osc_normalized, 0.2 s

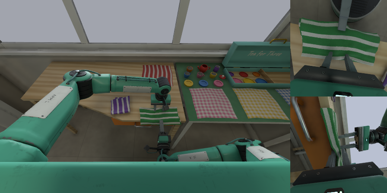R 431 -98 742, 100 0 1, -1 2 100, 20. L 522 -91 759, -4 0 -100, 1 100 0, 41. Base. Head 0 52. Camera 130 -1 1396, 61 0 -79, 0 -100 0

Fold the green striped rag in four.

[0.011, -0.004, 0.002, 0.001, 0.007, 0.000, 0.70, 0.000, 0.000, 0.000, 0.000, 0.000, 0.000, 0.25, 0.000, 0.000, 0.000, 0.000, 0.000]
